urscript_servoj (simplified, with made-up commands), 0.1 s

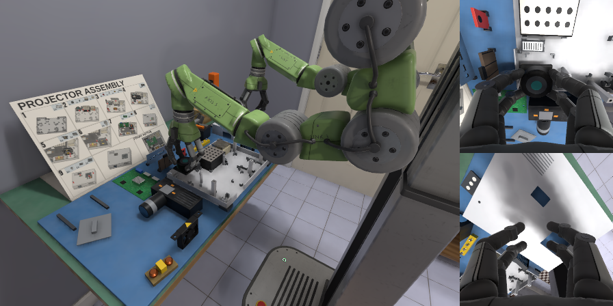R joints 9 -27 96 38 128 137 -105, 474 -258 130, 0 0 -100, -71 -71 0, 34, tips 18 -25 147, 18 25 147, -18 25 147, -18 -25 147. L joints -4 -22 79 49 48 -132 53, 485 174 78, 1 1 -100, -100 -2 -1, 36, tips 19 26 146, 18 -26 146, -18 -25 146, -18 25 146. Torso joints 695. Base. Camera 50 623 506, 43 -73 -53, -84 -55 6
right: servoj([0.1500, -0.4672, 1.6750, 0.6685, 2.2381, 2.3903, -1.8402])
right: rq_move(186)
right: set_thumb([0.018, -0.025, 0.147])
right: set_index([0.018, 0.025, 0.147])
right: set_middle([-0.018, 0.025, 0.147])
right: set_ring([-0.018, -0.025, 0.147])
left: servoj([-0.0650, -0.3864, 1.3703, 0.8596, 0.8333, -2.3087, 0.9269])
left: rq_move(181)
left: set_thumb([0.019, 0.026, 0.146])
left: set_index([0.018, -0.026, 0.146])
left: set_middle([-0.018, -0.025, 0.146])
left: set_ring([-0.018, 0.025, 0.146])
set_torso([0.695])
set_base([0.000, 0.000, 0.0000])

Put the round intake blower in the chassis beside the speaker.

right: servoj([0.1497, -0.4668, 1.6748, 0.6692, 2.2385, 2.3900, -1.8391])
right: rq_move(185)
left: servoj([-0.0834, -0.3968, 1.3505, 0.8642, 0.8176, -2.2749, 0.9346])
left: rq_move(211)
left: set_thumb([0.019, 0.012, 0.141])
left: set_index([0.018, -0.004, 0.139])
left: set_middle([-0.018, -0.004, 0.139])
left: set_ring([-0.018, 0.004, 0.139])
set_base([0.000, 0.000, 0.0005])
